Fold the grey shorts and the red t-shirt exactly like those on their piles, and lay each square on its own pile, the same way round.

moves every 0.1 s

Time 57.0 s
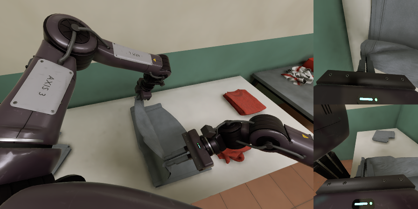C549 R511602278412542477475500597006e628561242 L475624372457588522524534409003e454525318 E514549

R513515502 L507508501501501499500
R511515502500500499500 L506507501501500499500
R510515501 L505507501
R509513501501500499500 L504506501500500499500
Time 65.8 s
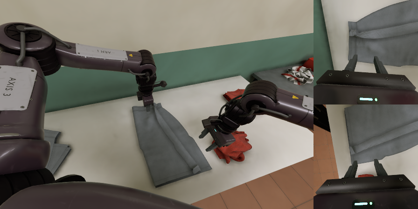C549 R555626303475597493475501597050e623544256 L489625358497599514525514404050e430528317 E514549

R485506494501498498500e492493512 L501508500499499499500
R473513490502496496511e485493522 L503516501498499499511
R469515489502495495500 L504519501497499499500
R470516489502496495505 L504519501497499498506
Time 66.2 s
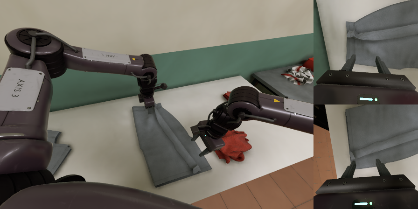C549 R546631300481598494470500595061e618543264 L491631358498599511526511404061e433532318 E514549

R473516489503496495500 L505518501498499498500
R475515490503496495506 L504517500498498498505
R478515491502496495500 L504516500498498498500
R481516492502495495506 L504516500498499498506
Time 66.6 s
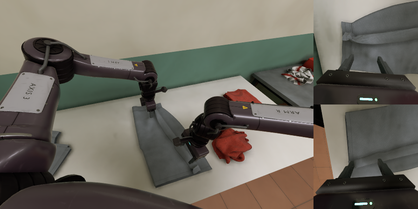C549 R535638296489599496465499593072e608546275 L493640359500600507529507405072e435537320 E514549

R484516494502495496500 L504516500498499498500
R487516495502496496505 L503515500498498498505e509510503
R490515495502496495500 L503514500497498498500e507507502
R493516496502496495500 L503515499497499498500
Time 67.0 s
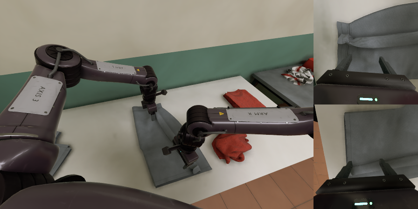C549 R529645294496600499458500591083e599550282 L494647359503600503531502405083e437541321 E514549

R497516498502497497500e486506507 L502515499
R499517499501498498500 L502514500500500499500e505510502
R500518499 L502515499
R501517498500500500503e498509501 L501515498500500500503
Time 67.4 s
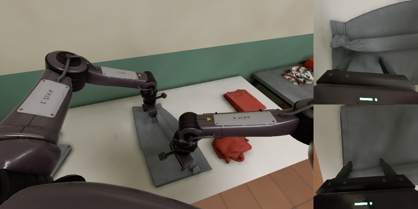C549 R528653294500600500455500589083e594554284 L495654359504600501532500405083e439546321 E514549

R501509500 L503506501500499500500
R502504500 L503503500
R504501500 L505500500
R507500502 L506499501
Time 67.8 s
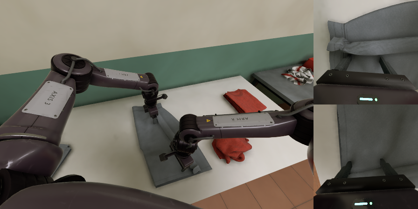C549 R529656294500600500455500589086e595555284 L496656360504600501532500405086e441547322 E514549

R511499504 L509499503500499500497
R514499505500500500497 L511499504
R517500506500500500496 L513499504
R519500507500500500509 L515499505500499500509
